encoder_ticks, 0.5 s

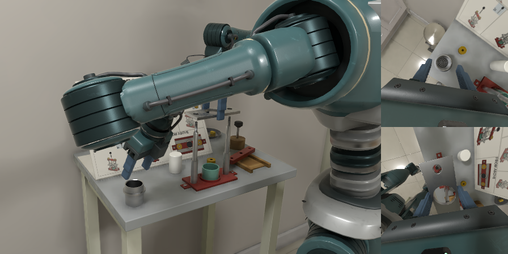R joints 83 19 -83 111 -96 97 20, 365 -16 211, 1 -1 -100, 94 -33 1, 60. L joints 64 58 -89 125 -139 73 76, 428 218 100, 44 1 -90, 3 -100 0, 60. Torso joints 497. Base. Camera -137 752 473, 57 -76 -32, -79 -61 3
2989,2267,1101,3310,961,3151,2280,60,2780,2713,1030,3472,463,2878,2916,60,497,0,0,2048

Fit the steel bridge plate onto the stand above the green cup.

2969,2277,1091,3319,941,3131,2278,50,2753,2697,1021,3437,433,2852,2919,68,497,0,0,2048
